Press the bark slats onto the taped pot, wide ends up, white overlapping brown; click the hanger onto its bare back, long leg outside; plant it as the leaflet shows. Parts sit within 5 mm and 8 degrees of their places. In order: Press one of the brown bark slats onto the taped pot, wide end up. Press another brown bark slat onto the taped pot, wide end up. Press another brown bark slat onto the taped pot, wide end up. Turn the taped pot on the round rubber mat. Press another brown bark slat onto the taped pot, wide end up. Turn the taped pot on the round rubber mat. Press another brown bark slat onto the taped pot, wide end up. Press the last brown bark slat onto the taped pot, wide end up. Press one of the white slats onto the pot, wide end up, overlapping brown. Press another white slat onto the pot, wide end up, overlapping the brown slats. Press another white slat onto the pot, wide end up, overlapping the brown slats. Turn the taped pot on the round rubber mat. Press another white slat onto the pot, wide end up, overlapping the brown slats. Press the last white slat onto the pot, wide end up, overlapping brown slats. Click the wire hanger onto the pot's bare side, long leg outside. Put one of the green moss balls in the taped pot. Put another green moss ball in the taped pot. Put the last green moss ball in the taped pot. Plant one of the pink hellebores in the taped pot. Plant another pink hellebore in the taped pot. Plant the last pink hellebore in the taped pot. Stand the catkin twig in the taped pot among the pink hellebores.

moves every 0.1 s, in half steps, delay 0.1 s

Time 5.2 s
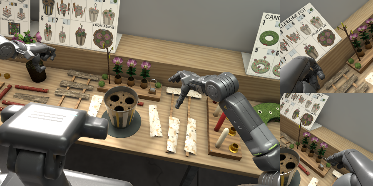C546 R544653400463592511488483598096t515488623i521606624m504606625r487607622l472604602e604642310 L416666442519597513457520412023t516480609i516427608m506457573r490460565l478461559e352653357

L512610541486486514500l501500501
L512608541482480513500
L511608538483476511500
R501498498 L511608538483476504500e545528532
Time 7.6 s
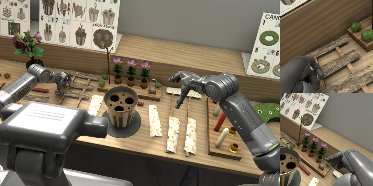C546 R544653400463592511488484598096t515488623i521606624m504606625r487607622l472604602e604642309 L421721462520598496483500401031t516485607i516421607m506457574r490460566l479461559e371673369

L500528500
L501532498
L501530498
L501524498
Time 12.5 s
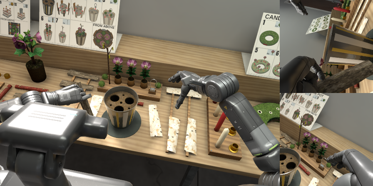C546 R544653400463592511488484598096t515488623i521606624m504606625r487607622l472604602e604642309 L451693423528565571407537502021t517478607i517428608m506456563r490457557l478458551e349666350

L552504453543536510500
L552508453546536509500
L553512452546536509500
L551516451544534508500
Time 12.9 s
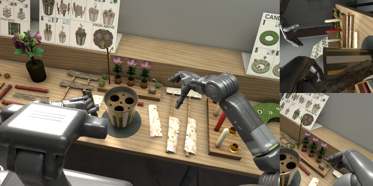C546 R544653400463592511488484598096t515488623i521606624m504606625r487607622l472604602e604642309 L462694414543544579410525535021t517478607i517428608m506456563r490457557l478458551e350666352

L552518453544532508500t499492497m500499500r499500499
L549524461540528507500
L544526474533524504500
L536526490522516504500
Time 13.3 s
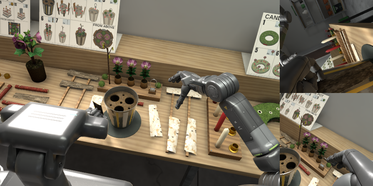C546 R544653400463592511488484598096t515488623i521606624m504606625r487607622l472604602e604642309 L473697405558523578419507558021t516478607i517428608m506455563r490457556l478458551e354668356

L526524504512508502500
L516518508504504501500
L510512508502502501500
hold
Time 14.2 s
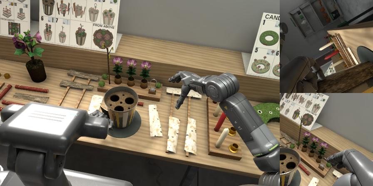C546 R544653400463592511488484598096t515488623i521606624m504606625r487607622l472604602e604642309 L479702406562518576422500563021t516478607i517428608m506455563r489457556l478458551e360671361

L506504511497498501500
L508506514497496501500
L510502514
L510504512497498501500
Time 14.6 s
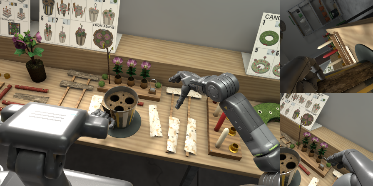C546 R544653400463592511488484598096t515488623i521606624m504606625r487607622l472604602e604642309 L481703409561519577421501562021t516478607i517428608m506455563r489457556l478458551e362671362

L508500512
L505500508
L503498503
L501498503
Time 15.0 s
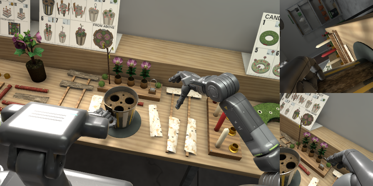C546 R544653400463592511488484598096t515488623i521606624m504606625r487607622l472604602e604642309 L482704411560520577421501561021t516478607i517428608m506455563r489457556l478458551e364672364

L501498503505500498500
L501498503506500496500
L499498502507500494500
L500498500507498494500
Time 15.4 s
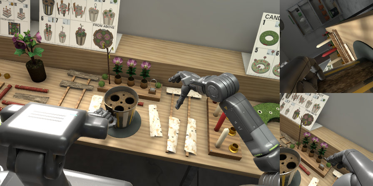C546 R544653400463592511488484598096t515488623i521606624m504606625r487607622l472604602e604642309 L482704411561517578421501561021t516478607i517428607m506455563r489457556l478458551e364673364

L500498500
L500498500503500499500
hold
hold
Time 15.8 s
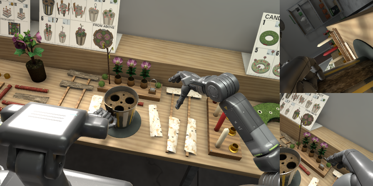C546 R544653400463592511488484598096t515488623i521606624m504606625r487607622l472604602e604642309 L483704411561514578421501561022t516478607i517428607m506455563r489457556l478458551e364676362

Lt501494499i501504499
Lt500498500i500502500
L499496497t500499500i500501500
L499496497
L499492497
L499490497t500499500
L499490497
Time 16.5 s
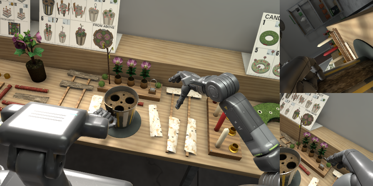C546 R544653400463592511488484598096t515488623i521606624m504606625r487607622l472604602e604642309 L482703411561514578421501561022t517478607i517428608m506455563r489457556l478458551e364676362

hold
L500496500t499499499
hold
Lt498498499
hold
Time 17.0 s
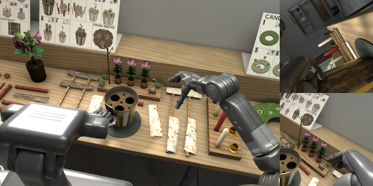C546 R544653400463592511488484598096t515488623i521606624m504606625r487607622l472604602e604642309 L482702411561514578421501561022t516479607i517428608m506455563r489457556l478458551e364675362

Lt497504500i499495500
Lt497506500i499493500m500501505r500502503l501502503
Lt498507500i499493499m500502507r500502506l500501503
Lt501504501i499497500m500502507r500501504l500501504
Lt502501500m500500506r500500503l500501502
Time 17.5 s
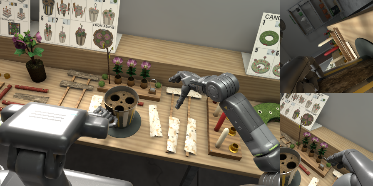C546 R544653400463592511488484598096t515488623i521606624m504606625r487607622l472604602e604642309 L483702411561514578421501561031t514484607i516421607m506456568r490459560l478459554e364675362

Lt502500500i500501500m500500505r500500502l501502504
Li500501500l501501504
Lr500500502l501501504
Lr500500502
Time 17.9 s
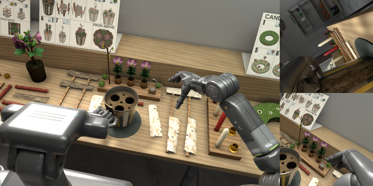C546 R544653400463592511488484598096t515488623i521606624m504606625r487607622l472604602e604642309 L483702411561514578421501561031t516485607i516422607m506457574r490459563l478461558e364675362

L497498497
L496498494r500500502
L493498491
L485496484
L476492474r500501501
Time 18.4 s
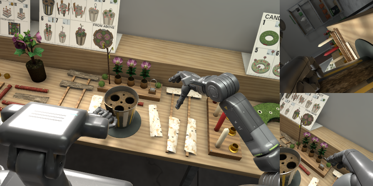C546 R544653400463592511488484598096t515488623i521606624m504606625r487607622l472604602e604642309 L482702410561514578421501561030t516485607i516422607m506457574r490459565l479461560e363675362

L465490468496496499500t500499500
L457488467489492496500
L451492477478486491500
L446496495468478488500
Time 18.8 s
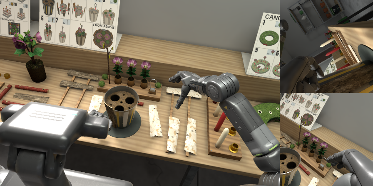C546 R544653400463592511488484598096t515488623i521606624m504606625r487607622l472604602e604642309 L476701405559516579419504559030t516484607i516422607m506457574r490460566l479461560e357676355

L443502508460472487500
L442504517454468485500
L443504519452468486500
L444506517452466486500e496546438
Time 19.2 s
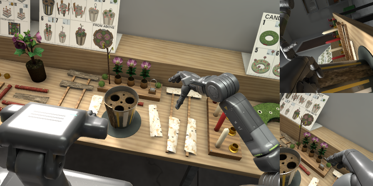C546 R544653400463592511488484598096t515488623i521606624m504606625r487607622l472604602e604642309 L464702406546533582412524540030t516484607i516422607m506457574r490460566l479461560e351681343

L445506515454464487500e503550441
L448508512453464489500e510552446
L453506512453464489500e514546458
L457506507455464489500e519542467
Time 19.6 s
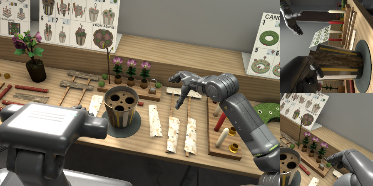C546 R544653400463592511488484598096t515488623i521606624m504606625r487607622l472604602e604642309 L453704408531556576409541507030t516484607i516422607m506457574r490460566l479461560e351690332

L457508505455460489500e521540474
L460508504455460489500e523538483
L463510503457460490500
L463512503457460490500
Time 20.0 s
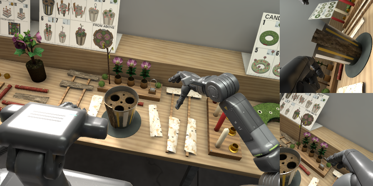C546 R544653400463592511488484598096t515488623i521606624m504606625r487607622l472604602e604642309 L444707409519577561416545469030t516484607i516422607m506457574r490460566l479461560e354697326

L461514502457460490500
L458516503457460488500
L456518504459458489500
L452520507459458489500
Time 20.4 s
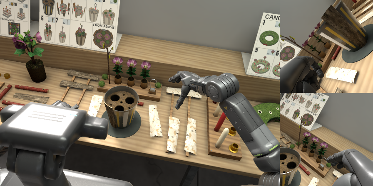C546 R544653400463592511488483598096t515488623i521606624m504606625r487607622l472604602e604642309 L435710409511591539433536435030t516484607i516422607m506457574r490460566l479461560e358702326

L446522512458458486500
L440526516459458484500
L439528520461460485500
L441526520464464486500
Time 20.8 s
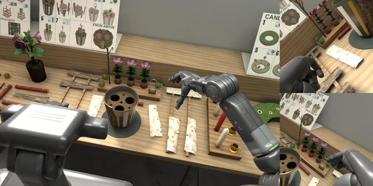C546 R544653400463592511488483598096t515488623i521606624m504606625r487607622l472604602e604642309 L425716410513598515459519411030t516484607i516422607m506457574r490460566l479461560e360703327

L451522516472470489500
L464516510481478493500
L479508505489488496500
L490502503
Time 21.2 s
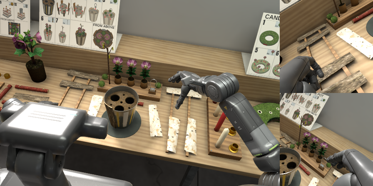C546 R544653400463592511488484598096t515488623i521606624m504606625r487607622l472604602e604642309 L415721412520598498480502402030t516484607i516422607m506457574r490460566l479461560e360703328

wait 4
L500500500
hold
hold
hold
L500508500500498500500
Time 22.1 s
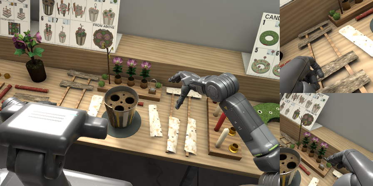C546 R544653400463592511488484598096t515488623i521606624m504606625r487607622l472604602e604642309 L414721413520598497482500402030t516484607i516422607m506457574r490460566l479461560e360703329

L502518501
L502528501
L502534501
L500534500
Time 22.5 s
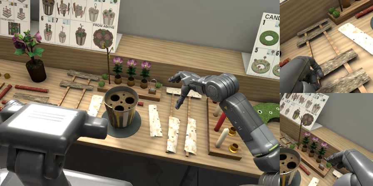C546 R544653400463592511488484598096t515488623i521606624m504606625r487607622l472604602e604642309 L414725413521598497483500402030t516484607i516422607m506457574r490460566l479461560e361704328

L500528500
L500518500
L501512498
hold
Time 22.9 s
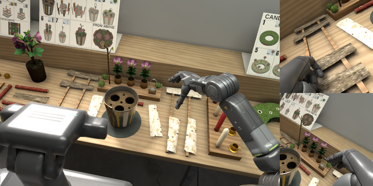C546 R544653400463592511488484598096t515488623i521606624m504606625r487607622l472604602e604642309 L414731413521598497483500402030t516484607i516422607m506457574r490460566l479461560e362706326

hold
hold
Lt501496499i501505500
Lt501490499i501511500
Lt502487499i502512500
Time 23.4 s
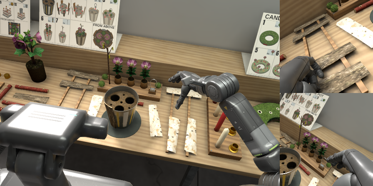C546 R544653400463592511488484598096t515488623i521606624m504606625r487607622l472604602e604642309 L414731413520598497483500402027t516482607i516424608m506457574r490460566l479461560e362706325

Lt500496500i500500499
Lt500499499i500501498m500500499r500500498l500499499
Lm500500497r500500497l501500498
Lt500499499i501504499l501500497
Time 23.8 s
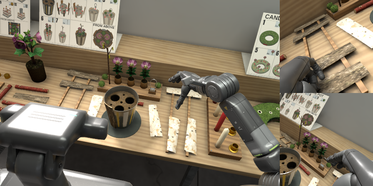C546 R544653400463592511488483598096t515488623i521606624m504606625r487607622l472604602e604642309 L414731413520598497483500402020t517477606i517428607m506457574r490460565l478461559e362706325

L500496500t500497500i501505500m500500497r500500497l501500497
L500488500t500495499m500500497r500500497
L498478499t500494499i500506499m500500497l500500498
L498466499t500493498i500507498m500500497r500499497l500500498
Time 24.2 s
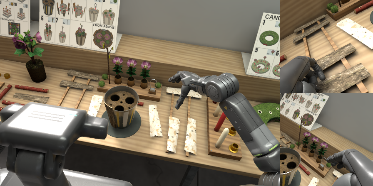C546 R544653400463592511488484598096t515488623i521606624m504606625r487607622l472604602e604642309 L414730413520598497483500402020t517478606i517429608m506456569r490460562l479461556e362706326

L500458500t500492498i501508497m500500497l500499498
L500456500i501507497m500500497r500499497l501499498
L500462500t500495498i501505498m500500497l501499498
L498476499t500496499i500504499m500499498r500499498l500499498
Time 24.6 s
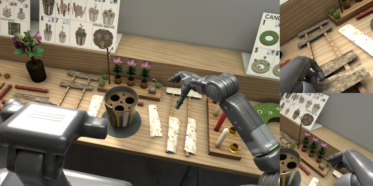C546 R544653400463592511488484598096t515488623i521606624m504606625r487607622l472604602e604642309 L414722413520598497483500402020t517477607i517429608m506456566r490459559l479460553e361704328

L500488500
Lm500499500r500499500l500499500
hold
hold
L510490497500504504500
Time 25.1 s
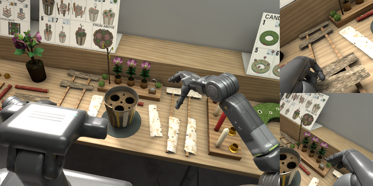C546 R544653400463592511488484598096t515488623i521606624m504606625r487607622l472604602e604642309 L414720413520598497483500402020t516477607i517429608m506455564r490458558l479459552e361703330

L522478493503510510500
L540460490508520518500
L558448482510528523500
L576436473513534528500
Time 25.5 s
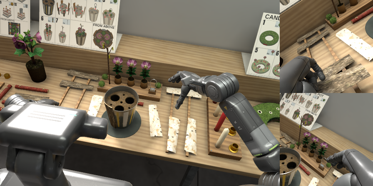C546 R544653400463592511488484598096t515488623i521606624m504606625r487607622l472604602e604642309 L418716412514599498476501403020t516477607i517429608m506455565r490458558l479459552e361701333

L587434467516538532500
L592438460518542532500t501495499i501505498
L592444456519542533500i501506498r500499499l500500499
L589456452522540532500t500493498m500500499
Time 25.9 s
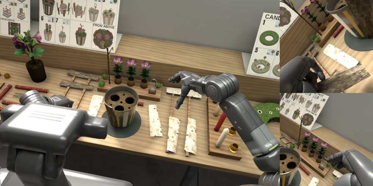C546 R544653400463592511488484598096t515488623i521606624m504606625r487607622l472604602e604642309 L434704406493599508451503413020t517477607i517429608m506455565r490458558l479459552e368698348

L589462451527540532500t500494498r500499498
L587472452529538530500t500496499i501504499r500500499
L584480455533536532500
L582490459535534531500m500500501r500500501l500500501
